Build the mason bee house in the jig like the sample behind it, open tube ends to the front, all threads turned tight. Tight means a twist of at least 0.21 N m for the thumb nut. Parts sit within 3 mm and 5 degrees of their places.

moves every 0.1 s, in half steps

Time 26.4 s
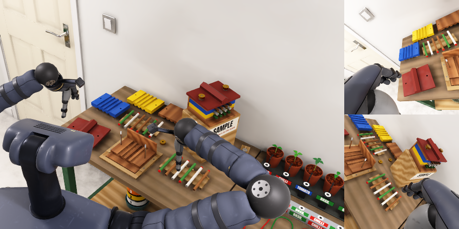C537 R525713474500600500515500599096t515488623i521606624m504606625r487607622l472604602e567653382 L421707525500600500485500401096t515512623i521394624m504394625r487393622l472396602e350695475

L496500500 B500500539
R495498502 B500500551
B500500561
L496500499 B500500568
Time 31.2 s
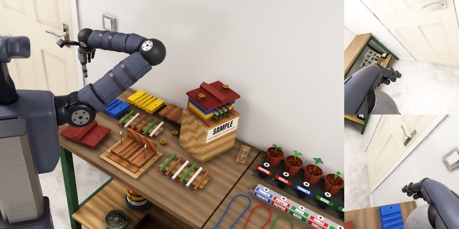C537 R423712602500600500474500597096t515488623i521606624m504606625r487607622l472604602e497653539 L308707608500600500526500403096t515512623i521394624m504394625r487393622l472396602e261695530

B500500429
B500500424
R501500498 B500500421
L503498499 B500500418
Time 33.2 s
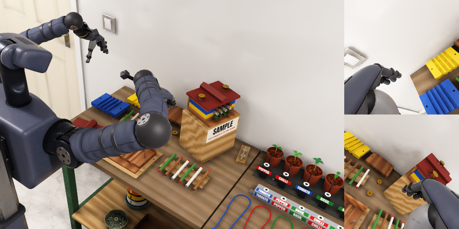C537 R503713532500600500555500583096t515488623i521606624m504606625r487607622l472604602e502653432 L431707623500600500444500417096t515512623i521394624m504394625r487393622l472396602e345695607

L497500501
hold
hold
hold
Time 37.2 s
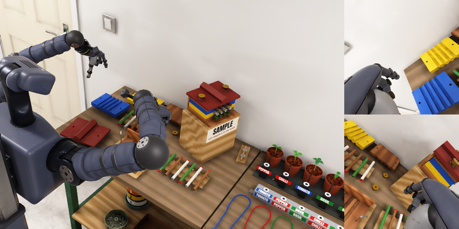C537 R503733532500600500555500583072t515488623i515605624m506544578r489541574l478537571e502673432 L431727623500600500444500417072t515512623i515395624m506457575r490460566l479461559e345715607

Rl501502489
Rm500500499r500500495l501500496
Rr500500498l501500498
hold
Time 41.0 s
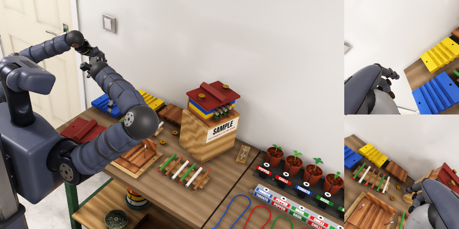C537 R469710537500600501558499582072t515488623i515605624m506544575r490540566l479539560e494659445 L431727623500600500444500417072t515512623i515395624m506457575r490460566l479461559e344715607

R563478461506506502500e513536435
R570480453505506504500e515546431
R574484449504504506500e516558427
R574492444504500508500e520568428
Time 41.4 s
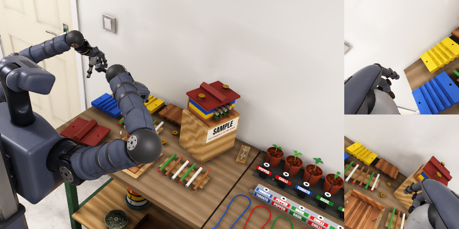C537 R483705528497600505561498579072t515488623i515605624m506544575r490540566l479539560e498669430 L431727623500600500444500417072t515512623i515395624m506457575r490460566l479461559e344715607

R568500442505496510500e522580434
R561512444506492513500e524592441
R553524449506486513500e527602455
R542532460505478515500e533610469
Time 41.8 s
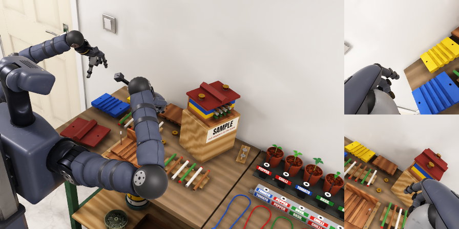C537 R497708516487599509556500583072t515488623i515605624m506544575r490540566l479539560e503689417 L431727623500600500444500417072t515512623i515395624m506457575r490460566l479461559e344715607

R531540475505470515500e535610487
R516548491508462514500e536612507
R502550507509454510500e541608528
R486548520508448507500e539600544
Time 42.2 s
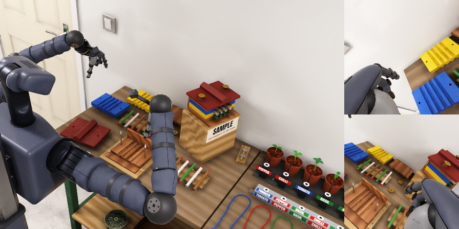C537 R500717514474596510531499595072t515488623i515605624m506544575r490540566l479539560e511714418 L431727623500600500444500417072t515512623i515395624m506457575r490460566l479461559e344715607

R473544533508444503500e540588564
R461540543509440499500e538578582
R449530552510436495500e536564599
R439526554509436493500e530548603
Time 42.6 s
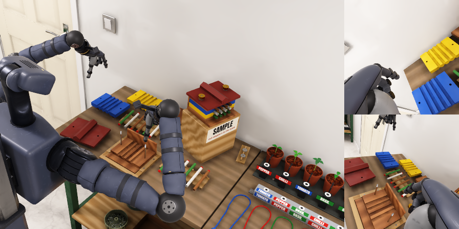C537 R492726522471596503487493599072t515488623i515605624m506544575r490540566l479539560e519731435 L431727623500600500444500417072t515512623i515395624m506457575r490460566l479461559e344715607

R434518552510436489500e524532603 L500500500
R431512549512438485500e518516602
R431508543510440484500e513502598
R433506537508444484500e507494596
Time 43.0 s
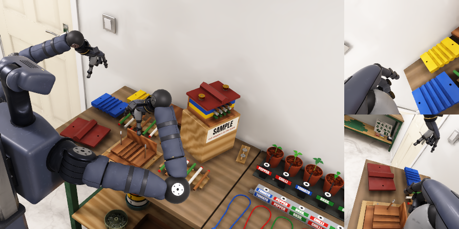C537 R478729532481598499443490581072t515488623i515605624m506544575r490540566l479539560e523735458 L431727623500600500444500417072t515512623i515395624m506457575r490460566l479461559e345715607

R437504532506450483500e502486586
R443502526506456483500e499480577
R453502519506462483500e496478563
R461502513505468487500e497486550
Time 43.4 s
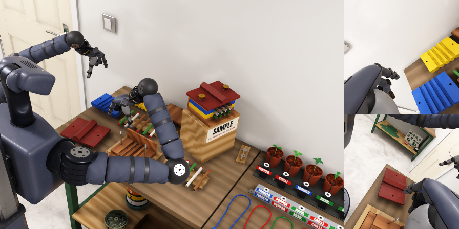C537 R466730538494600499418496557072t515488623i515605624m506544575r490540566l479539560e523731475 L431727623500600500444500417072t515512623i515395624m506457575r490460566l479461559e345715607

R471500510503476491500e494482540
R481502506501484492500e497490526
R490500503501492496500e498492512
hold
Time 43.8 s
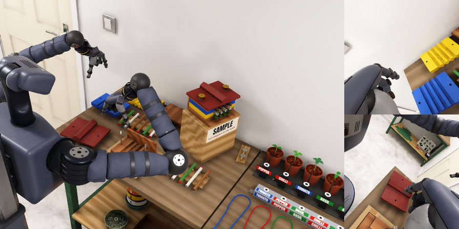C537 R462730540500600500411500545072t515488623i515605624m506544575r490540566l479539560e522729481 L431727623500600500444500417072t515512623i515395624m506457575r490460566l479461559e345715607

hold
hold
hold
hold
hold
R500500500
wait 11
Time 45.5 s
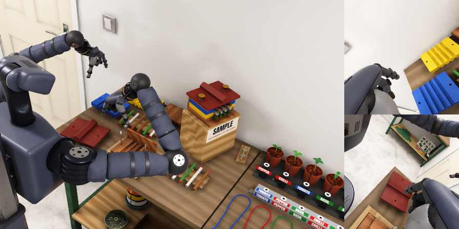C537 R462730540500600500411500545072t515488623i515605624m506544575r490540566l479539560e522729481 L431727623500600500444500417072t515512623i515395624m506457575r490460566l479461559e344715607

R500504513t500505502i500489502 Lt500495502i500511502
R499512525t500512502i500483502 Lt500488502i500517502
R498524540t500511501i500484501 Lt500489501i500516501
R498534551t500512500i500489500 Lt500488500i500511500
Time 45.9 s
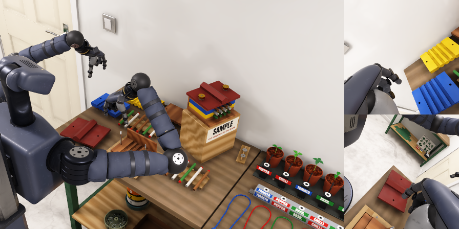C537 R462733545500600500411500546054t515498625i515590626m506544575r490540566l479539560e521730484 L431727623500600500444500417054t515502625i515410626m506457575r490460566l479461559e344715607

R499542559t500509500i500489500 Lt500491500i500511500
R497546565t500511500i500488500 Lt500489500i500512500
R498548570t500511500i500489500 Lt500489500i500511500
R498550570t500510500i500488500 Lt500490500i500512500
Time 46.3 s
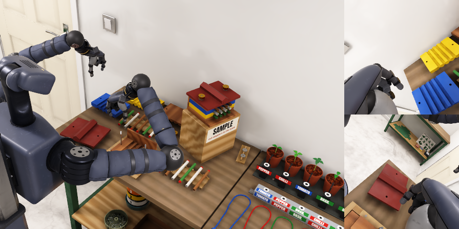C537 R461742558500600500411500545035t515510625i515576626m506543575r490540566l479539560e518735492 L431727623500600500444500417035t515490625i515424626m506457575r490460566l479461559e344715607

R498550570t500510500i500488500 Lt500490500i500512500
R498550570t500509500i500494500 Lt500491500i500506500
R499550568t500510500i500495500 Lt500490500i500505500
R499550568t500511500 Lt500489500
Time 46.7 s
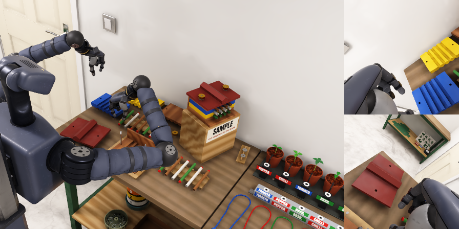C537 R461753573500600499411500545018t515522625i515566626m506543574r490540566l479539560e513739501 L431727623500600500444500417018t515478625i515434626m506457574r490460566l479461559e344715607

R498550570t500507498i501489497m500500499r500500499l500500499 Lt500493498i501511497m500500499r500500499l500500499
R499550568t500503500i500499500m500500499r500500499 Lt500497500i500501500m500499500r500500499l500501500
R499552566t500502500m500501500r501500500 Lt500498500r499500500
R498552563i499504501m500500501r500500501 Li499496501r500500501l500500501
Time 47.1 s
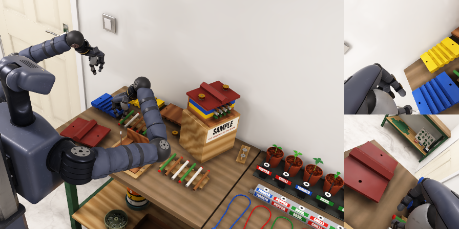C537 R460764588499600499411500545010t515528624i516562625m506544574r490540566l479539559e506742510 L431727623500600500444500417010t515472624i516437625m506456574r490460566l479461559e344715607

R499548555l500500501
R499540544 Lm500501500
R499532527
R499524515
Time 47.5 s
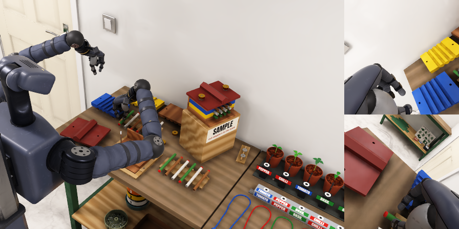C537 R460773598500600499411500545009t515530625i515563625m506544575r490540567l478539560e501745516 L431727623500600500444500417009t515470624i515437625m506456575r490460566l478461560e344715607

R500512504501500498500e500498500
hold
hold
hold
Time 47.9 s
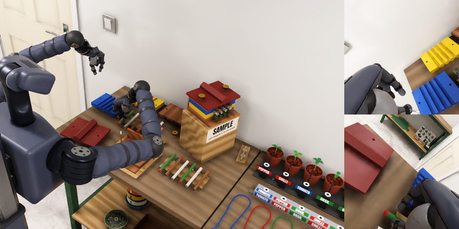C537 R460775598500600500411501545008t515530625i515563625m506544575r490540567l478539560e500744516 L431727623500600500444500417009t515470624i515437625m506457575r490460566l478461560e344715607

R497506501
R497514501502500501500
R497522501
R500524500
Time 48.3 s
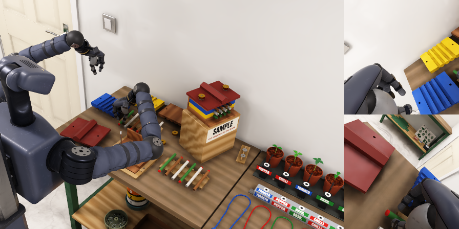C537 R460778599500600501411500545008t515530625i515563625m506544575r490540567l478539560e500746516 L431727623500600500444500417009t515470624i515437625m506457575r490460566l478461560e344715607

R500520500
R500514500t500505500i501496500
Ri501495500
Rt500505500
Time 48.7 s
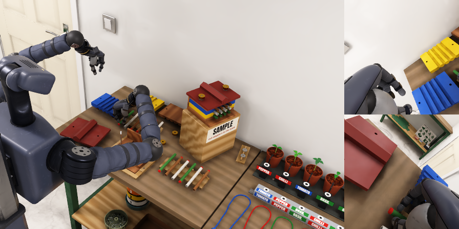C537 R460781599500600500411500545003t515534625i516559625m506544575r490540567l478539560e500748515 L431727623500600500444500417009t515470624i515437625m506457575r490460566l478461560e344715607

R500500500t499505500i500495500
Rt499500500i500496500
Rt500501500i500499500
Rt501506498i501496498m500500498r500500498l501500499
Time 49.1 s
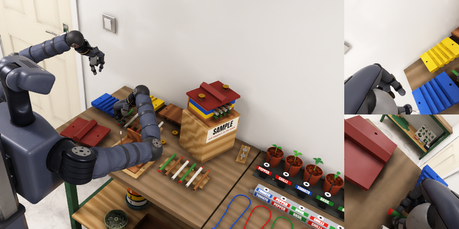C537 R460781599500600501411500545001t515534625i516557626m506543575r490540567l478539560e500748515 L431727623500600500444500417009t515470624i515437625m506457575r490460566l478461560e344715607

Rt501510497i501494497m500500497r500500497l501500497
R501496498500502500500t501509497m500500497
R499482497500504500500i501493498m500500497r500500497l501500497
R502464494500512500500m500500497r500500497l500500497
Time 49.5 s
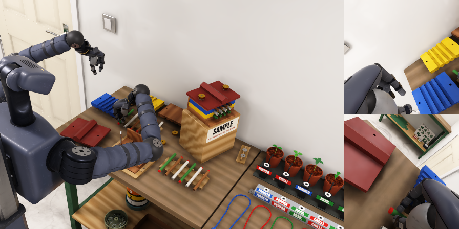C537 R460779598500600500412500547000t515537624i516557625m506544571r490540563l479539557e500747515 L431727623500600500444500417009t515470624i515437625m506457575r490460566l478461560e344715607

R506454485500532500500m500500497r500500497
R509452476500552500500m500500497r500500497l500500498
R511462470499566502500
R514472469499574502500m500500497r500501498l500501498
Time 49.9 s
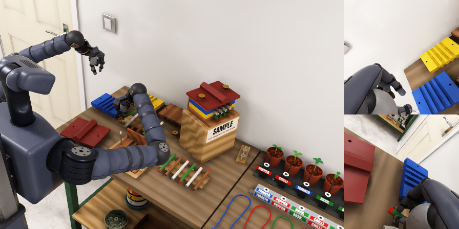C537 R462770593500600500438500578000t515536624i516557625m506544568r490540560l479539554e507745508 L431727623500600500444500417009t515470624i515437625m506457575r490460566l478461560e344715607

R512482466499576502500
R512484468500576500500
R512486468500578500500m500501498r500501499l500501499e517486478
R512482468499578502500
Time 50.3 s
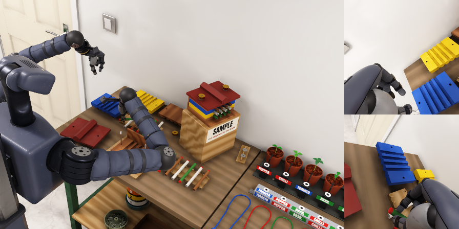C537 R465766586500600501489499599000t515536624i516557625m507545565r490541558l478541552e512744500 L431727623500600500444500417009t515470624i515437625m506457575r490460566l478461560e344715607

R512480466499578502500
R512480468497576501500t501507498r499501499
R512476468498576499500
R512470468498576499500e489468534
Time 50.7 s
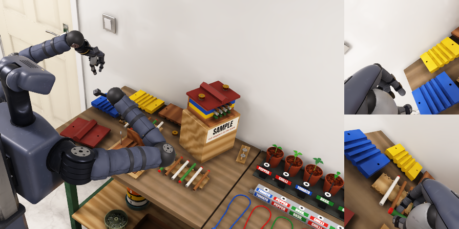C537 R468761579500600501544499590000t515536624i516557625m507545565r490542557l478541552e512741502 L431727623500600500444500417009t515470624i515437625m506457575r490460566l478461560e344715607

R512466468498576499500e496432535
R512462468497576501500e496406533
R512458468497578501500e493392531
R512458468497578501500e487372523
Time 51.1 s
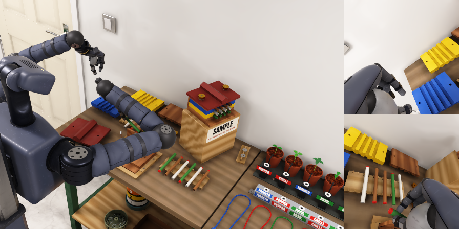C537 R470754573500600501585500552000t515536624i516557625m507545565r490542557l478541552e511724508 L431727623500600500444500417009t515470624i515437625m506457575r490460566l478461560e344715607

R512460466498578499500e481358512
R512460466498578499500e470360506
R512468466497576501500e465384502
R512476468497576501500e466410500
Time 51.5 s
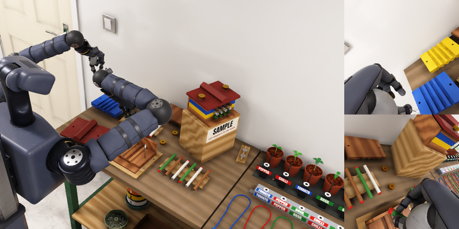C537 R473746565500600501600500498000t515536624i516557625m507545565r490542557l478541552e506697510 L431727623500600500444500417009t515470624i515437625m506457575r490460566l478461560e345715607

R514500469499576502500e469436503
R513526471499572502500e473454505
R509564476500560500500e474472512
R507596481500546500500e475488521
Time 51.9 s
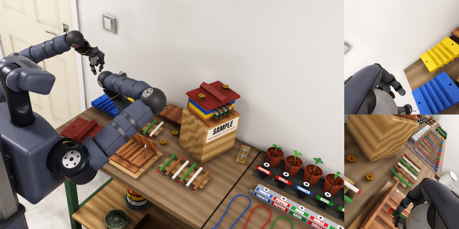C537 R475755560500600501588500452000t515536624i516557625m507545565r490542557l478541552e500686511 L431727623500600500444500417009t515470624i515437625m506457575r490460566l478461560e344715607

R506600489500528500500e480504525
R502588494499514502500e491522524
R500568496
R501548498
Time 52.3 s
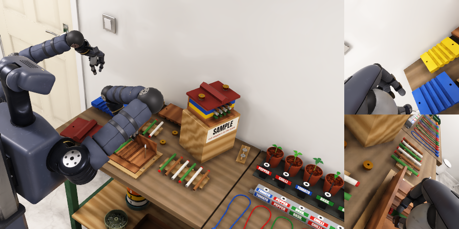C537 R476773558500600500582500443000t515536624i516557625m507545565r490542557l478541552e497689516 L431727623500600500444500417009t515470624i515437625m506457575r490460566l478461560e345715607

R500524500
R500508500500500500500
hold
hold
R502502501
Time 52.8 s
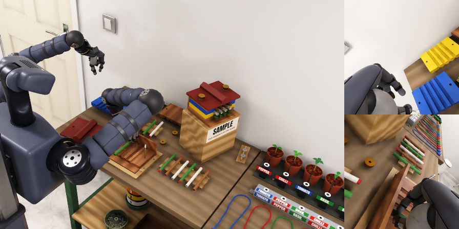C537 R476775558500600501582501443000t515536624i516557625m507545565r490542557l478541552e497692517 L431727623500600500444500417009t515470624i515437625m506457575r490460566l478461560e345715607

R503508503501502498500
R503510503
R503510503
R501510503
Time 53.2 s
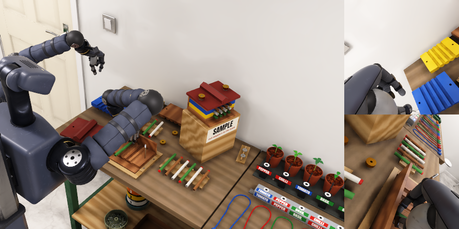C537 R477777559501600501582500442000t515536624i516557625m507545565r490542557l478541552e497693517 L431727623500600500444500417009t515470624i515437625m506457575r490460566l478461560e345715607

R502510501t501505499i501495499
Rt500502500i500498500
Rt500499500i500501500
Rt500498500i500503500
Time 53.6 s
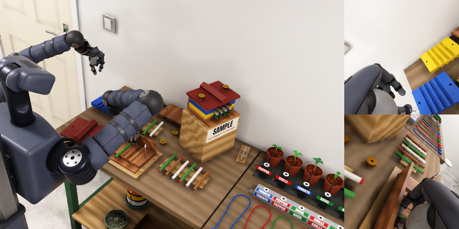C537 R477778559501600501582500442001t515535625i516558626m507545564r490542557l478541552e497693518 L431727623500600500444500417009t515470624i515437625m506457575r490460566l478461560e345715607

Rt500497499i499504499
hold
Rm500500501
Rt500499500m500499505r500500502l500499504
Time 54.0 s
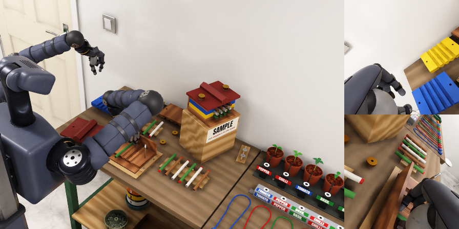C537 R477778559501600501582500442006t515532624i516561625m507545565r490542557l478541552e497694518 L431727623500600500444500417009t515470624i515437625m506457575r490460566l478461560e345715607

Ri500501501m500500504r501497504l500499503
Rm500499506r500498506
R500496500m500499505l500500502
R501482498r500501503
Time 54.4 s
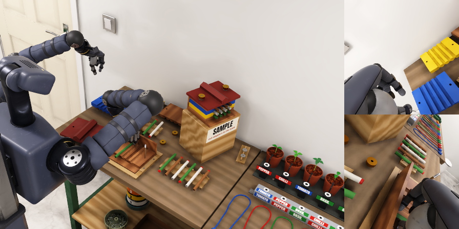C537 R477777559501600501582500442006t515532624i516562626m507543572r490540563l478540556e497693518 L431727623500600500444500417009t515470624i515437625m506457575r490460566l478461560e345715607

R503464492r500500502
R510442478498500499500m500500501r500500502l501500502
R518428464497500497500t500498501i499502500e505442457
R528426448497498497500r500500501e506432443
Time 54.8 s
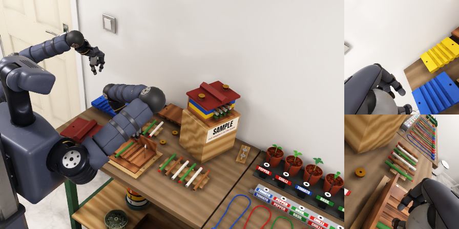C537 R480764554502600500582498443007t515531624i515563626m507543573r490540565l478540558e499686512 L431727623500600500444500417009t515470624i515437625m506457575r490460566l478461560e345715607

R538432437496498494500t500498500m499500501l500499501e505428429
R551444431494498493500i500501500e511444423
R561456433494498493500e520466422
R574478444493498491500l501500501e527488431
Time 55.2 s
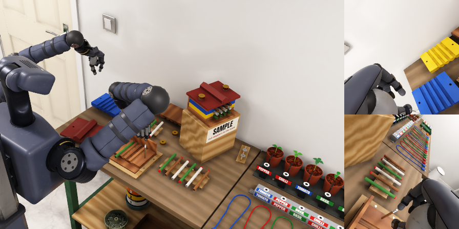C537 R492753540506600497583493444009t515530624i515563626m506543574r490540566l478539559e502674495 L431727623500600500444500417009t515470624i515437625m506457575r490460566l478461560e344715607

R584500458493498491500e528506448
R588524486493498491500e528524476
R586544510493498491500e528542504
R579560529493498491500
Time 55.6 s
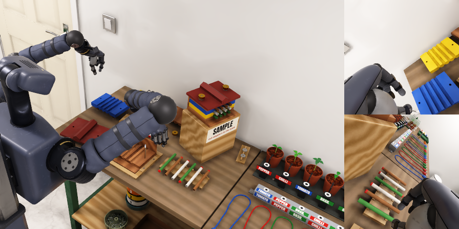C537 R510759538512599491583485446009t515530624i515564626m506543574r490540566l479539559e508679489 L431727623500600500444500417009t515470624i515437625m506457575r490460566l478461560e345715607

R571566539495498492500
R562566540496496492500
R548562537
R533550527500498496500
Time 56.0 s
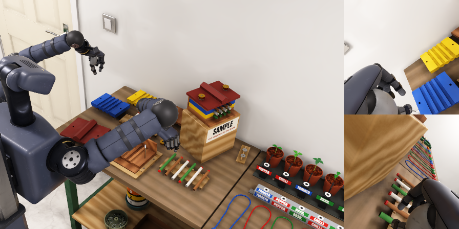C537 R523773545516598489583480448009t515530624i515564626m506543574r490540566l479539559e510688497 L431727623500600500444500417009t515470624i515437625m506457575r490460566l478461560e344715607

R519534518
R507518509
hold
hold
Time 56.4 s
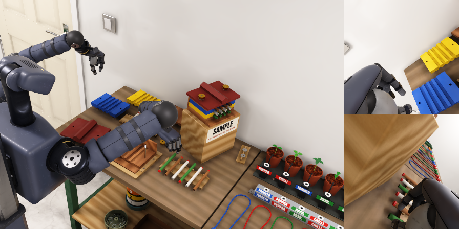C537 R524776547518598489583479448009t515530624i515564626m506543574r490540566l479539559e510692500 L431727623500600500444500417009t515470624i515437625m506457575r490460566l478461560e344715607

hold
R499506497e508514495
R500514496e514524492
R502522494e512526496
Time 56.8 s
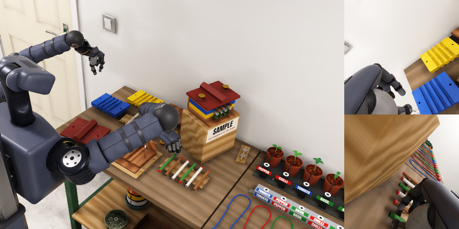C537 R524778546518598489583479448009t515530624i515564626m506543574r490540566l479539559e511694499 L431727623500600500444500417009t515470624i515437625m506457575r490460566l478461560e344715607

R503522497501502498500e509524499
R501520498
R501514498500500500500t500504500i500495500
R500506500i500494500
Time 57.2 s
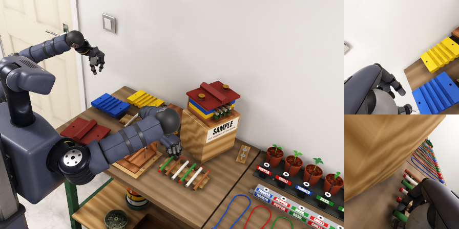C537 R525782546518598489583479448006t515531624i515561626m506543574r490540566l479539559e513698499 L431727623500600500444500417009t515470624i515437625m506457575r490460566l478461560e345715607

Rt500504500i500494500
Rt500504500i501493500
Rt500504500
Rt501503499i501495498
